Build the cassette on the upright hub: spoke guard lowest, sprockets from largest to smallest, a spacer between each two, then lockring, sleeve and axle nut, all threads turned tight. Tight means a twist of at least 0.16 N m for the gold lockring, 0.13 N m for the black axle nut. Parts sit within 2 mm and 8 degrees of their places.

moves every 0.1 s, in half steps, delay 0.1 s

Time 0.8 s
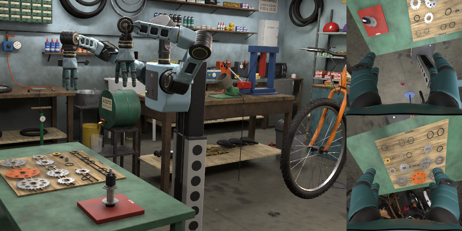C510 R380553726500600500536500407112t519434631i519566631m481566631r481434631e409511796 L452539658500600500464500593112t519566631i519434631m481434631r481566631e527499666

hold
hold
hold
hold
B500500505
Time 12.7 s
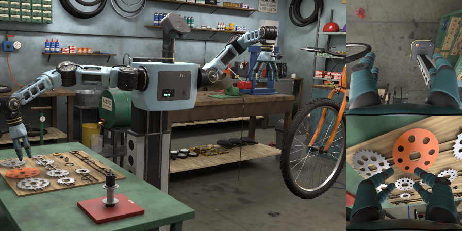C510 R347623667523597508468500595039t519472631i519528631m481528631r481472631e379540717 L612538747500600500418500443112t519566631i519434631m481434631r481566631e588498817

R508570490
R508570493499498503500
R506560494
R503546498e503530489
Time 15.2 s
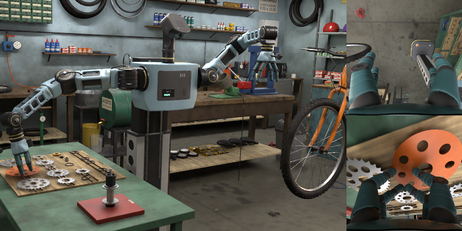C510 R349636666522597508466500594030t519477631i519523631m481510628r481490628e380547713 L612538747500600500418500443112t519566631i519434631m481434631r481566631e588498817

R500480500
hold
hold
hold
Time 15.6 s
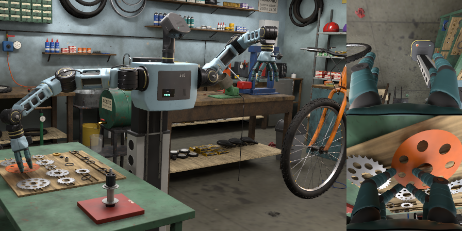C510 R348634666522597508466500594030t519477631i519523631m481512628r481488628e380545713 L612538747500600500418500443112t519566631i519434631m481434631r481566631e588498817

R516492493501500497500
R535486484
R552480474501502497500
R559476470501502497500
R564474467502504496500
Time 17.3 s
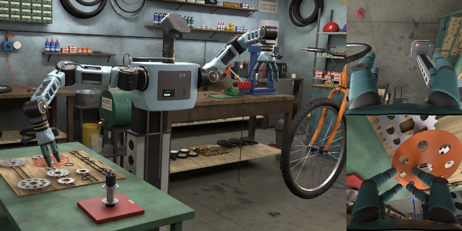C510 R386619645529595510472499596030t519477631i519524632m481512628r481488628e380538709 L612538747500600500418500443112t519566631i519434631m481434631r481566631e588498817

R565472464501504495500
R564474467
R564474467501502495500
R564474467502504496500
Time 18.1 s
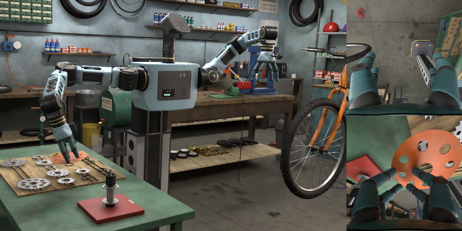C510 R407611633533594511476497597030t519477631i519524632m481512628r481488628e382538699 L612538746500600500418500443112t519566631i519434631m481434631r481566631e588498817

R564472467501502495500
R564474467502502496500
R564474467502504496500
R564476467501504497500
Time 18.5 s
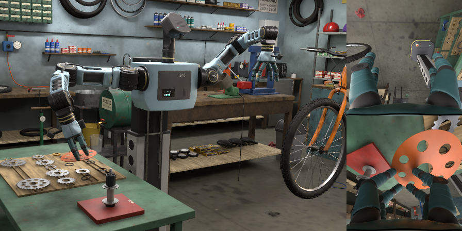C510 R418606627536593511477497597030t519477631i519524632m481512628r481488628e385539693 L612538747500600500418500443112t519566631i519434631m481434631r481566631e588498817

R564478467500504496500
R564480467500504496500
R564484467501504495500
R566486466
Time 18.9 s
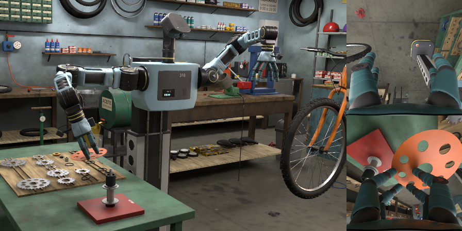C510 R429603621538592511479497598030t519477631i519524632m481512628r481488628e388540686 L613538746500600500418500443112t519566631i519434631m481434631r481566631e588498817

R567490465500502496500
R567492465500504496500
R566494466
R559496470501504497500
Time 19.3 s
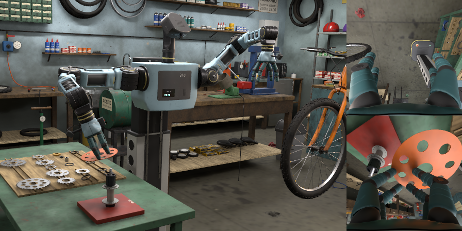C510 R440601614540591511481496598030t519477631i519524632m481512628r481488628e392542678 L613538746500600500418500443112t519566631i519434631m481434631r481566631e588498817

R550496475501502497500
R535496484
hold
hold
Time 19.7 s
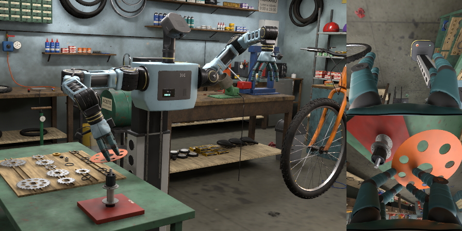C510 R448601610541590511482496598030t519477631i519524632m481512628r481488628e396543674 L613538746500600500418500443112t519566631i519434631m481434631r481566631e588498817

hold
hold
hold
hold
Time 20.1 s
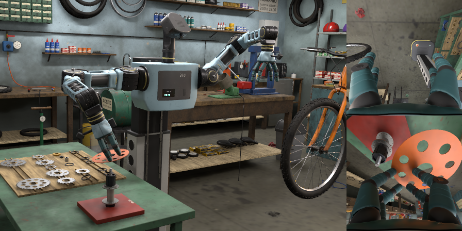C510 R448601610542590511482496598030t519477631i519524632m481512628r481488628e396543674 L613538746500600500418500443112t519566631i519434631m481434631r481566631e588498817

hold
R498498504
hold
hold
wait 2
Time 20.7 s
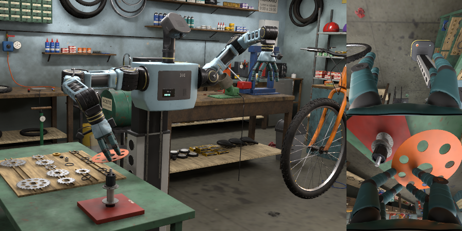C510 R448601610542590511482496598030t519477631i519524632m481512628r481488628e396543674 L612538747500600500418500443112t519566631i519434631m481434631r481566631e588498817

R503500489
R504500475
R507500461
R507498456
R508498455t500509497i500486495m500498499r500502499
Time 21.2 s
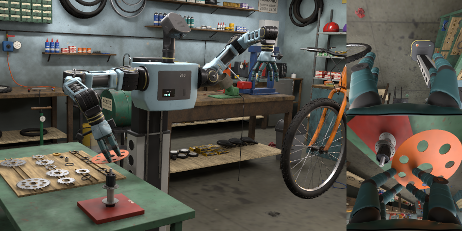C510 R449601605542590511482496598030t519477631i519524632m481512628r481488628e400544670 L612538747500600500418500443112t519566631i519434631m481434631r481566631e588498817

R508498458t500510497i500484494m500495498r500504498
R508498458t500511497i500481494m500494498r500506498
R507498461t500513496i500479493m500493497r500507498
R505498462t500514495i500477491m500493497r500507497
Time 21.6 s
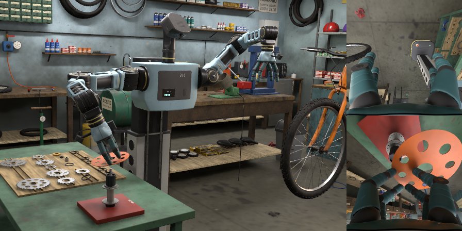C510 R450601597542590512482496598030t519477631i519524631m481507627r481493626e407546664 L612538746500600500418500443112t519566631i519434631m481434631r481566631e588498818

R506498464t500515495i500476491r500506497
R506498464t500513496i500479493m500497499r500503499e545498471
R506498466t500514496i500477492m500496498r500504498
R505500469t500513496i500479493m500497499r500502499
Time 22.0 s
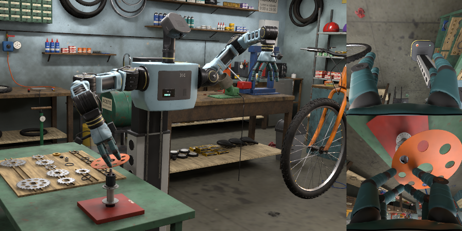C510 R451601591542590512482496598030t519477631i519524631m481506626r481494626e414546659 L612538746500600500418500443112t519566631i519434631m481434631r481566631e588498818

R504502472t500511497i500481494m500499500r500501500
R504508475t500510498i500483495m500501501r500499501
R504514479t500511497i500481494m500499500r500501500
R502522485t500510497i500483495m500501500r500499500
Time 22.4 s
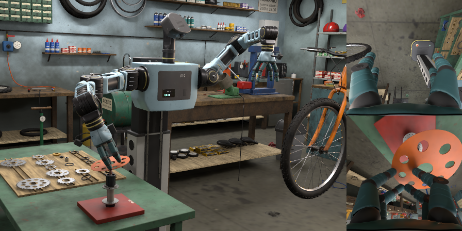C510 R452602586542590512482496598030t519477631i519524631m481507627r481493627e422547655 L613538746500600500418500443112t519566631i519434631m481434631r481566631e588498818

R502530492t500508498i500486496m500502501r500498501
R500534496t500507498i500488496m500504501r500496501
R500532500
R501522502i500488497
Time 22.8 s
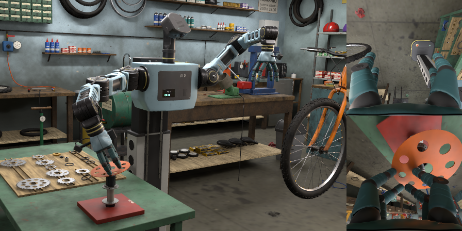C510 R452607584542590511482496598030t519477631i519524631m481510628r481490628e426549654 L613538746500600500418500443112t519566631i519434631m481434631r481566631e588498818

hold
R499502503
hold
hold
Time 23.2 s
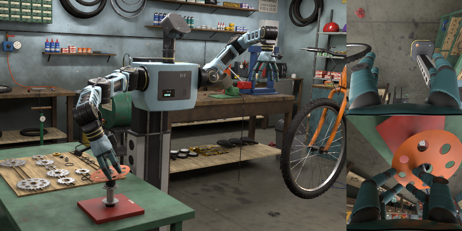C510 R452609584542590511482496598030t519477631i519524632m481511628r481489628e427550654 L613538747500600500418500443112t519566631i519434631m481434631r481566631e588498818

R501502502
R501504502501498502500
R501506502
R501504502
R502502503
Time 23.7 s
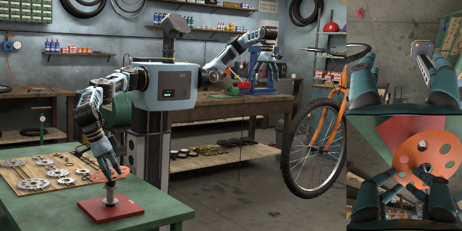C510 R452611584541590512481496598030t519477631i519524632m481511628r481489628e429550653 L613538746500600500418500443112t519566631i519434631m481434631r481566631e588498818

R505500504
R506500506497502507500
R506500506492502514500
R506500506491502520500i500487496m500499500r500501500
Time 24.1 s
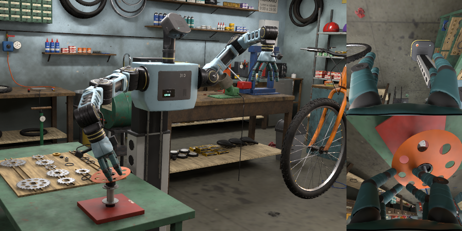C510 R453611584538592511482496598030t519477631i519524632m481511628r481489628e426550654 L612538746500600500418500443112t519566631i519434631m481434631r481566631e588498818

R506500506489500521500i500488496m500501500r500500501
hold
Rt500509498i500486496m500498500r500502500
Rt500508498i500487496m500499500r500501499
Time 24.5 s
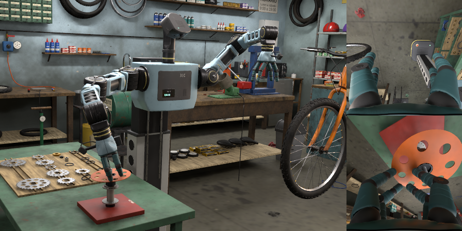C510 R453611584529595506482499598030t519477631i519524631m481511628r481489629e422548655 L613538747500600500418500443112t519566631i519434631m481434631r481566631e588498818

Rt500509498i500485496m500497499r500503499
Rt500507498i500488497m500501500r500499500
hold
Rt500506498i500490497m500503501r500496501
Rt500503499i500495498m500508502r500492502
Rt500498500i500501500m500513503r500487503
